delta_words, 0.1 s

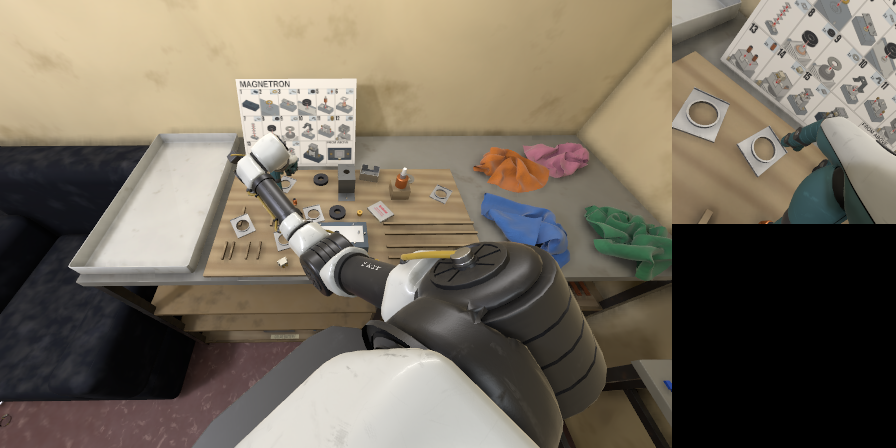R -172 585 605, 1 100 -1, -4 1 100, 96, tips 15 -11 123, 24 101 126, 6 105 125, -10 40 66, -21 39 59. Base. Head -41 53. Camera 677, 0 80 60, 100 0 0

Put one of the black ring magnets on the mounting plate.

R right 19 down 5 away 15 ccw 2 close 20t500515501i500491500m500489500r500500500l500500499 E500500
